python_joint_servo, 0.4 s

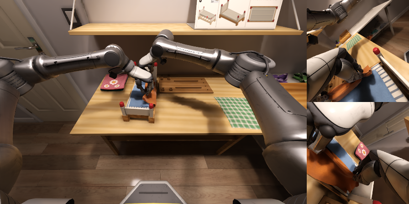R joints 86 36 -67 90 85 -61 -21, 720 37 931, 30 -11 -95, 6 99 -10, 0, tips 17 40 135, 26 53 135, 7 56 136, -12 51 132. L joints 80 57 -65 117 107 -52 -23, 564 38 916, 5 -10 -99, 7 99 -9, 0, tips 17 -40 135, 25 -53 135, 7 -52 136, -11 -51 131. Torso joints 574. Base. Head 0 45. Camera 138 1 1275, 70 0 -71, 0 -100 0
right.servo_j([1.506, 0.625, -1.162, 1.566, 1.486, -1.062, -0.361])
right.gripper.move(0.000)
right.move_thumb(0.017, 0.040, 0.135)
right.move_index(0.026, 0.053, 0.135)
right.move_middle(0.007, 0.056, 0.136)
right.move_ring(-0.012, 0.051, 0.132)
left.servo_j([1.393, 0.997, -1.136, 2.036, 1.875, -0.913, -0.399])
left.gripper.move(0.000)
left.move_thumb(0.017, -0.040, 0.135)
left.move_index(0.025, -0.053, 0.135)
left.move_middle(0.007, -0.052, 0.136)
left.move_ring(-0.011, -0.051, 0.131)
torso.move(0.574)
base.move(0.000, 0.000, 0.000)
head.move(0.001, 0.786)

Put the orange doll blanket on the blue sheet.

right.servo_j([1.540, 0.565, -1.200, 1.507, 1.480, -1.118, -0.355])
right.move_thumb(0.019, 0.057, 0.129)
right.move_index(0.023, 0.043, 0.131)
right.move_middle(0.006, 0.049, 0.133)
left.servo_j([1.314, 1.044, -1.086, 2.036, 1.937, -0.877, -0.499])
left.move_thumb(0.019, -0.060, 0.129)
left.move_index(0.022, -0.044, 0.132)
left.move_middle(0.006, -0.047, 0.134)
